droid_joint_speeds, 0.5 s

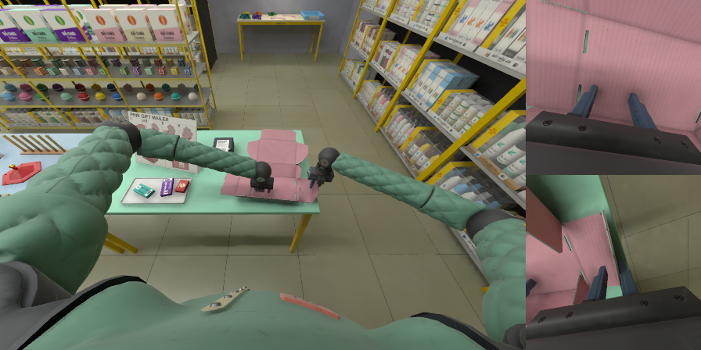R joints 49 46 -72 105 62 -82 56, 694 -201 61, 0 7 -100, -1 -100 -7, 22. L joints 74 32 -112 106 53 -64 86, 675 64 16, 21 0 -98, -2 -100 0, 56. Torso joints 819. Base. Head 6 50. Camera 138 7 794, 63 7 -77, 10 -99 0

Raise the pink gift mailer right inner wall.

[0.03, -0.02, -0.03, 0.00, -0.05, -0.10, 0.04, 1.00, 0.00, 0.00, 0.00, 0.00, 0.00, 0.00, 0.00, 0.49, 0.000, 0.000, 0.000, 0.002, 0.00, 0.00]
